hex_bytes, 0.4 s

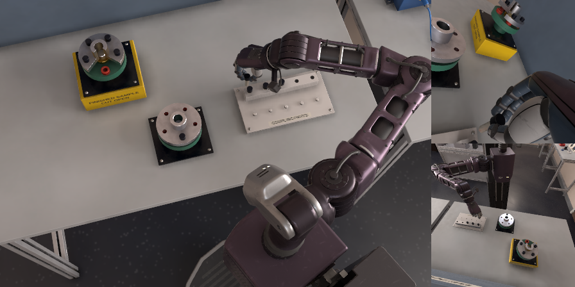R 80 1188 640, 0 100 0, -89 0 46, 9, tips 13 28 104, 20 49 106, 5 50 105, -8 34 49, -18 33 44. Base. Camera 2195, 0 93 36, 100 0 0

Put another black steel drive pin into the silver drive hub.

B6DB3F8068107F66D0FFF80080080080080080080080080080180C7F67FE80F7F4800800800
